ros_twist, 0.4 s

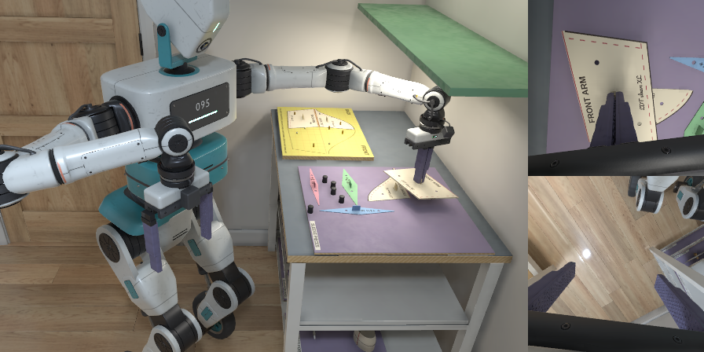R 349 -267 168, 0 0 -100, 0 100 0, 128. L 560 507 78, 0 0 -100, -50 -87 0, 1. Base. Camera 948 -768 795, -53 68 -51, 78 63 3

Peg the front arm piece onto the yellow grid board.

right_twist: {linear: {x: -0.003, y: -0.003, z: 0.000}, angular: {x: 0.00, y: 0.00, z: 0.00}}
right_gripper: {position: 0.128}
left_twist: {linear: {x: 0.002, y: -0.003, z: -0.001}, angular: {x: 0.00, y: 0.00, z: 0.00}}
left_gripper: {position: 0.000}
cmd_vel: {linear: {x: -0.011, y: 0.000}, angular: {z: 0.034}}
